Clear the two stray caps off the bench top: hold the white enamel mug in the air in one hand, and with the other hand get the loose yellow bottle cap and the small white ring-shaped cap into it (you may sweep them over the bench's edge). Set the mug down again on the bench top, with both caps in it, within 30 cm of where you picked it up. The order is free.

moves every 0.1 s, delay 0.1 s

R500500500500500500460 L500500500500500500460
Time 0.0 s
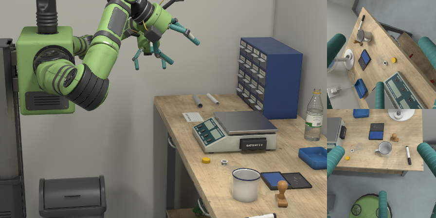C518 R517577616574562528555470422102e458589551 L490617732513557419411543516102e423616795

R501502500501501500460 L501501499499498501460
R503505501501503501460 L504504498498495503460
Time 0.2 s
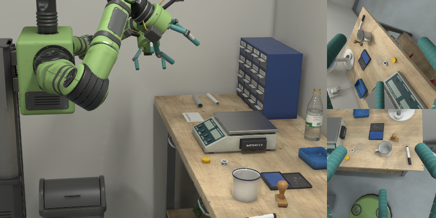C518 R517577616574562528555470422089e458589551 L490617732513557419411543516095e423616795

R506512501503506503466 L508508496496490506460
R510519502505509504500 L513512494494484509460
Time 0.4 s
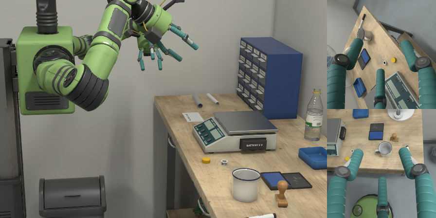C518 R518578616574562527553471420053e458589551 L491617732515556418410541512055e422616795

R513525502507512505500 L517516492492479512472
R514528503508514505500 L519518491491476513500
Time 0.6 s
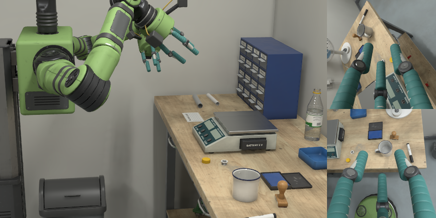C518 R520582616574563525549475416044e458590551 L494620730520553418407536500020e421616795

R514529503508515506500 L520519490490476514500
R514529503508515506500 L520519491490475514500
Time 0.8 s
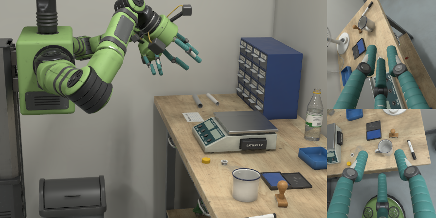C518 R522587617574564521542481411044e459591551 L497623729528551418405527484018e419617796

R515529503508515506500 L521519491490475514500
R515530503508515506500 L520519491490475514500
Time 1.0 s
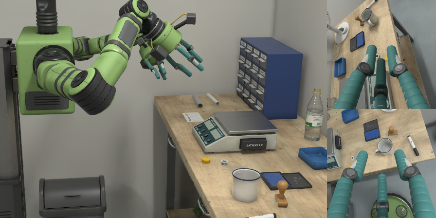C518 R525592617573566517534487407044e461592552 L501627727536548420407517468018e417617796

R515530503508515506500 L520519491490475514500
R514530503508515506500 L520520491490475514500
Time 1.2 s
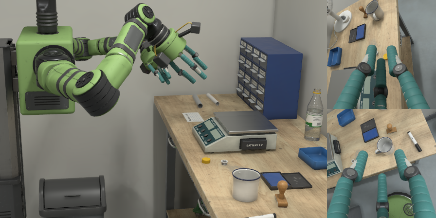C518 R527598618572568514525493403044e463593553 L505630726544547423412507453018e417618796

R514529503508515506500 L520520492491474514500
R514529503508514506500 L520520492491474514500
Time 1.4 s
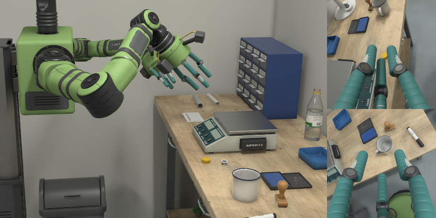C518 R530603618570571511516499401044e465594555 L508634724552546428420496440018e417619796

R515529502508514506500 L520519492490475514500
R515529503508514506500 L520519491490475514500
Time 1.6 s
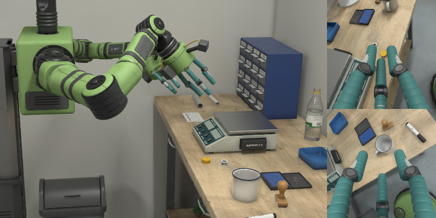C518 R533608619568573508507505400044e468596556 L512638723559547434432486428018e418620795

R515529503508515505500 L519519491490475514500
R514529503508515506500 L519520491490474514500
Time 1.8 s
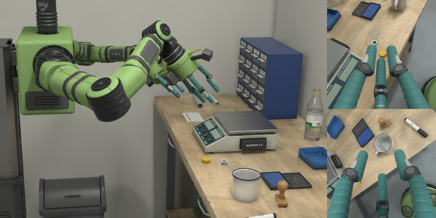C518 R535614620566575506498510400044e470598558 L516641721564549441445476420018e420622794

R514529503508515506500e512507510 L519520493490474514500
R514529503508515506500 L520520493490474514500
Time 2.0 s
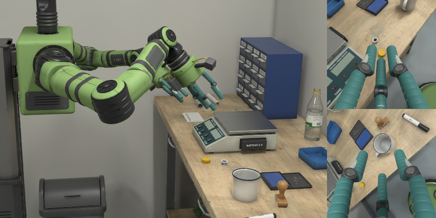C518 R538619620563577504488514402044e472600559 L519645719569551448460466415018e424627791

R514529504508515505500 L520520493490474514500
R514530503508515505500 L519520492490474514500
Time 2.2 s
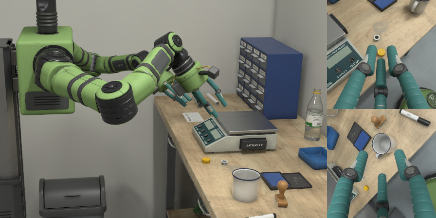C518 R541624621561580501478519404044e474601561 L523648718572554456477458412018e428632787

R514529503508514506500 L519520492490474515500
R514529503508514506500 L519520492490474515500
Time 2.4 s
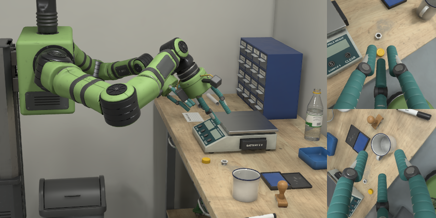C518 R543630622558582500468522408044e476603563 L526652717573557464495451413018e432638782

R514529503508514506500 L518521492490475514500
R514530504508515506500 L518521492490475514500
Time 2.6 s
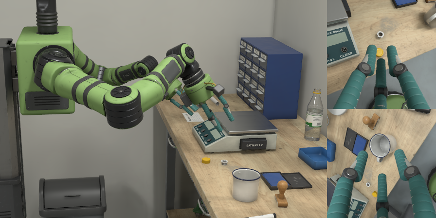C518 R546635622554584499459525412044e478605565 L530655715573562472514446417018e437643776

R514529503508515506500 L518521492491475514500
R514529504508515505500 L518520491491475514500
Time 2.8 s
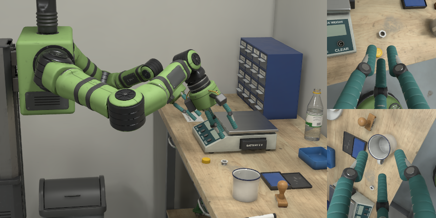C518 R548640623551586498450528418044e480608567 L533659714571567479531443424018e441647770

R514529503508515505500 L517521491491475514500
R514529503508515506500 L517520491490475514500
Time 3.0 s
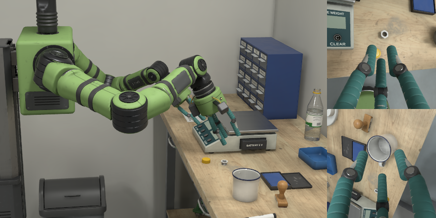C518 R551646623547588498442530424044e482610570 L536663712568572486547442434018e446649763

R514528504508514506500 L517520491490475514500e525496469
R514529504508514506500 L517520491490475514500e527488476
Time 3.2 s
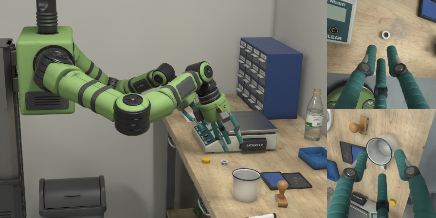C518 R553651624544590498434531432044e483612572 L539667711563577491562443446018e450650756

R514529504508515505500 L517521491490475514500e528482481
R514529504508515505500 L517520491490475514500e528479481
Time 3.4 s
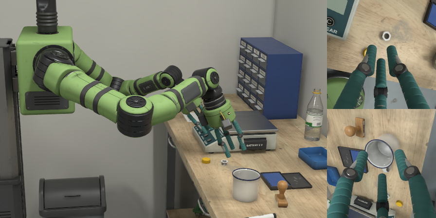C518 R556656625540592499427531440044e485614575 L543671709557582496574446460018e455648751

R514528504508514505500 L516519491491476514500e527477481
R513527504508513505500 L515518491491477513500e526476481
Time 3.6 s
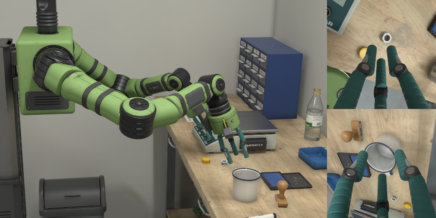C518 R559661626537593500420531449044e486616578 L546674708550586499584451476018e460645748

R511522503507511505500 L512515493492481511500e521479484
R508515502505508503500 L509511495494486507500e514485488
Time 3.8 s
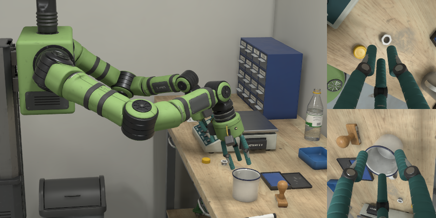C518 R561667626533594502415531457044e487619581 L548678706543590500590457491018e465640744

R504508501502505502500 L505506498497492504500e508491493
hold
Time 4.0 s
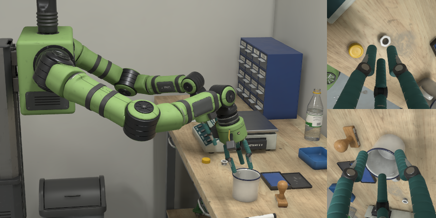C518 R562669627531595503413530462044e488620583 L550680705539592501592461500018e468637742

R500500501
R500500500500500499500
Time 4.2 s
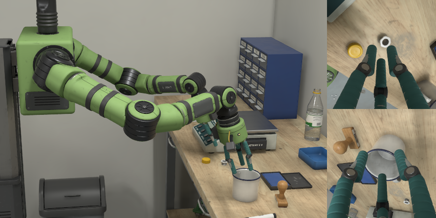C518 R562670627531595502412529463044e488620584 L550680705538592501592462502018e469636741

hold
hold
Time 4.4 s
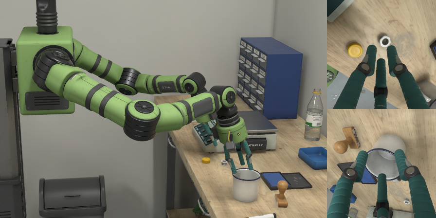C518 R562670627531595502412530463044e489620584 L550680705538592501592462502018e469636741

R501501500
R503507500
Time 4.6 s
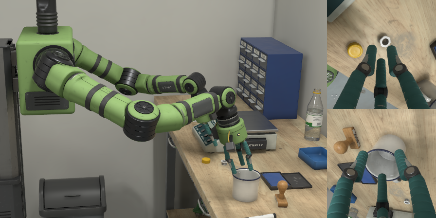C518 R562670627532595502412530463044e488620584 L550680705538592501592462502018e469636741

R505517500
R508529500
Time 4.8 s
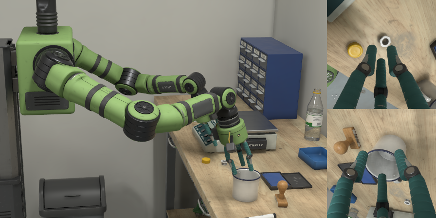C518 R563671627532595503412530463044e488620584 L550680705538592501592462502018e469636741

R510537500
R510534501
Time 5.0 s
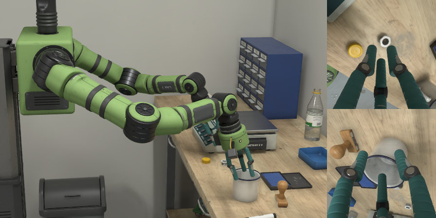C518 R565676627532595502412530463044e489622586 L550680705538592501592462502018e469636741

R507526500
R504513501
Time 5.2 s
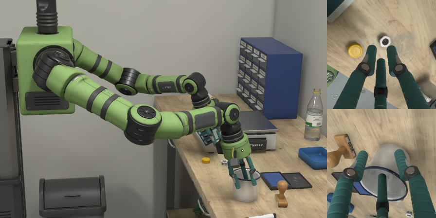C518 R566683627531595502412530463044e489625588 L550680705538592501592462502018e469636741

R501506500
hold
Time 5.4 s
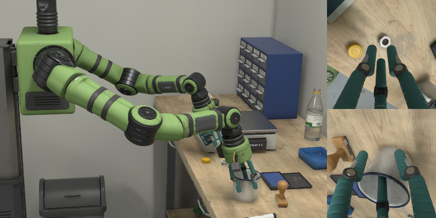C518 R567685627531595502412530463044e489626590 L550680705538592501592462502018e469636741

hold
R500500500500500500460
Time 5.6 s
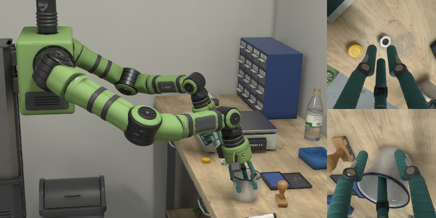C518 R567685627532595502412530463044e489626590 L550680705538592501592462502018e469636741

R500500500500500500460
R500500500500500500460
